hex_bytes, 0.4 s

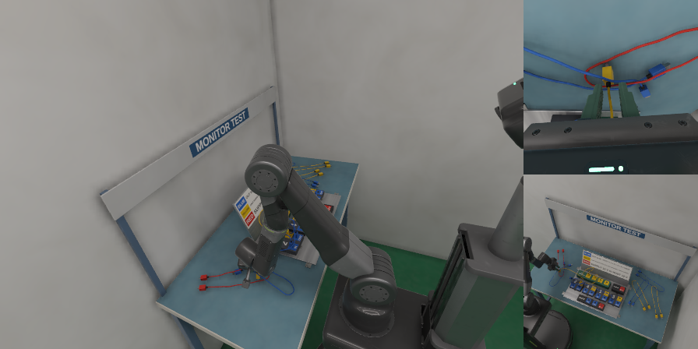R -134 853 647, -3 93 37, -98 -9 15, 23. Base. Camera 920, -7 52 85, 99 13 0

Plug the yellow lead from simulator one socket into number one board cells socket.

7F77F896A7258F76D9CAF800800800
